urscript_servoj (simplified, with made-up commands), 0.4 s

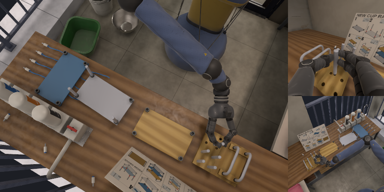R joints 95 4 -110 93 -20 -51 -145, 918 350 138, 82 46 -34, 49 -87 0, 6, tips 0 -16 176, 15 12 177, -15 14 178. Torso joints 530. Base. Camera 1143 88 1112, -25 -14 -96, -48 88 0
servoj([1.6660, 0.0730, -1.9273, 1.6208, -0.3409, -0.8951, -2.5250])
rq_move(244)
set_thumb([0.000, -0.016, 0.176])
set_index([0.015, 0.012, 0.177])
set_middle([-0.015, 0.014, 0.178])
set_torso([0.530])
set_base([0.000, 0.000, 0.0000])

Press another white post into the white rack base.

servoj([1.6709, 0.1804, -1.7176, 1.6666, -0.8821, -0.7203, -2.2618])
rq_move(255)
set_thumb([0.000, 0.014, 0.159])
set_index([0.015, -0.012, 0.166])
set_middle([-0.015, -0.012, 0.166])
set_base([0.000, 0.000, 0.0004])
